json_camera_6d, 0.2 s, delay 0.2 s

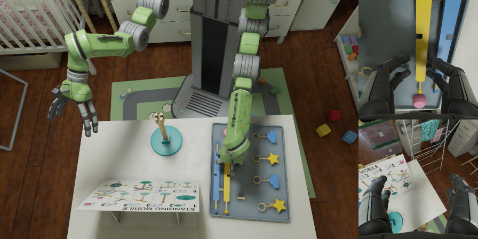R -346 10 875, -25 88 41, -91 -36 23, 126, tips 18 -74 147, 18 74 147, -18 74 147, -18 -74 147. L 219 184 1185, 6 40 91, -99 -6 10, 34, tips 19 25 147, 18 -25 146, -18 -25 146, -18 25 146. Base. Camera 1201, -7 -40 -91
{"right": {"position": [-0.346, 0.010, 0.875], "rotation": [-0.344, 0.311, -0.886, -0.906, -0.359, 0.226], "gripper": 0.126, "thumb": [0.018, -0.074, 0.147], "index": [0.018, 0.074, 0.147], "middle": [-0.018, 0.074, 0.147], "ring": [-0.018, -0.074, 0.147]}, "left": {"position": [0.219, 0.184, 1.185], "rotation": [-0.093, 0.914, -0.394, -0.994, -0.059, 0.096], "gripper": 0.034, "thumb": [0.019, 0.025, 0.147], "index": [0.018, -0.025, 0.146], "middle": [-0.018, -0.025, 0.146], "ring": [-0.018, 0.025, 0.146]}, "base": [0.000, 0.000, 0.000]}

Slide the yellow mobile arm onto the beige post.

{"right": {"position": [-0.346, 0.010, 0.875], "rotation": [-0.344, 0.311, -0.886, -0.906, -0.359, 0.226], "gripper": 0.126, "thumb": [0.018, -0.074, 0.147], "index": [0.018, 0.074, 0.147], "middle": [-0.018, 0.074, 0.147], "ring": [-0.018, -0.074, 0.147]}, "left": {"position": [0.223, 0.187, 1.193], "rotation": [-0.122, 0.913, -0.390, -0.990, -0.086, 0.109], "gripper": 0.034, "thumb": [0.019, 0.024, 0.146], "index": [0.018, -0.024, 0.146], "middle": [-0.018, -0.025, 0.146], "ring": [-0.018, 0.026, 0.146]}, "base": [0.000, 0.000, 0.000]}
